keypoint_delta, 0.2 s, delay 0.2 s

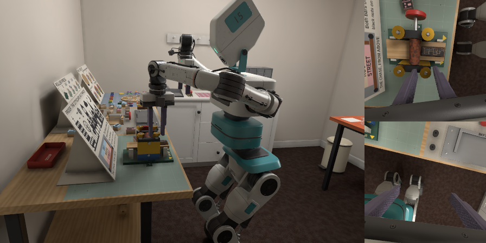R 22 245 1336, 0 100 0, -29 0 96, 128. L -87 356 933, 0 100 0, 91 0 41, 40. Base. Camera 1327, 2 31 95, 100 -5 0

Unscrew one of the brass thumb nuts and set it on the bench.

R500500500 L500500500497500445503499556
